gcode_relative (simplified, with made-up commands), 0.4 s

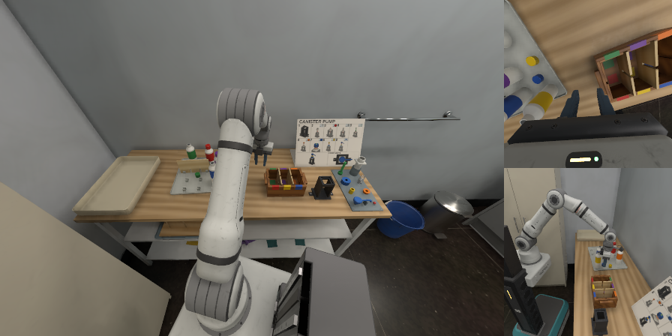R 111 -575 167, -1 5 -100, -100 -5 1, 33. Base. Head -72 43. Camera -51 71 750, 22 -70 -68, -95 -31 0

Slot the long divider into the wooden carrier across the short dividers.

G91 G1 X86.3 Y7.1 Z25.6 A2.8 B-0.1 C-16.6 S33.5
